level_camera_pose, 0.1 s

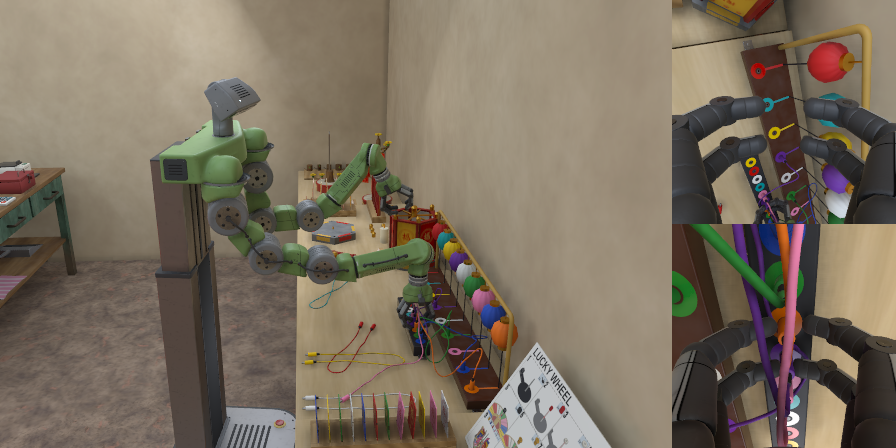R 254 973 1706, 0 100 -1, -100 0 -5, 20, tips 18 -13 140, 18 23 142, -18 14 132, -18 -10 131. L 245 721 2116, 50 86 12, 86 -48 -17, 28, tips 18 22 131, 18 -22 131, -18 -22 131, -18 22 131. Base. Camera 1019, 0 34 94, 100 0 0
R563743677500600499400500495020t500500500i500500500m500500500r500500500 L561680779550586512586452483028t500500500i500500500m500500500r500500500 B500500500

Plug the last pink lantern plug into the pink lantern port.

R563744677500600500400500494021t500499500m500483489r500519487
